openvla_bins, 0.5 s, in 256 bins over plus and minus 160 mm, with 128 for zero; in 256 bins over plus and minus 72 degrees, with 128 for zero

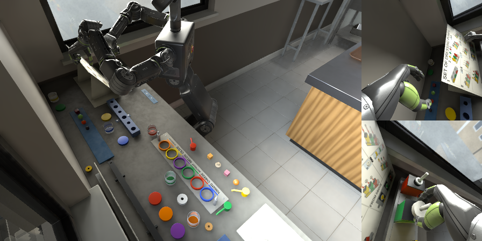R -459 -410 1497, 1 67 75, -27 -72 64, 39, tips 15 20 124, 24 73 125, 6 74 125, -10 43 56, -22 42 51. L -496 -297 1120, -1 69 73, 97 18 -15, 59, tips 15 -10 124, 24 -84 126, 7 -84 125, -10 -40 66, -21 -39 59. Base. Camera 962, 1 -68 -73

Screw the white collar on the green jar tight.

128 127 127 128 138 139 117 126 105 133 129 142 131 128 142 131 128 128 128 128 128 128 128 128 128 128 128 128 156 128 128 128 128 128 128 128 128 128 128 128 128 128 128 128 128 128 128
